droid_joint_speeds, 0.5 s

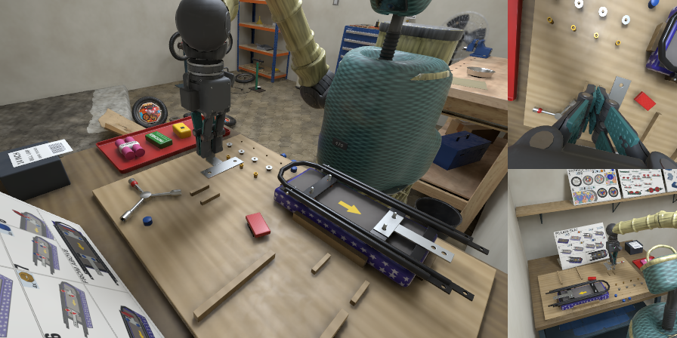R joints 148 10 38 92 -29 -69 37, 727 -2 137, 0 -1 -100, -8 100 -1, 2. Torso joints 404. Camera 978 428 415, -55 -62 -56, -77 64 5

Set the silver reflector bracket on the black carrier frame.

[0.16, -0.11, 0.15, 0.24, 0.11, 0.11, 0.25, 1.00, 0.001]
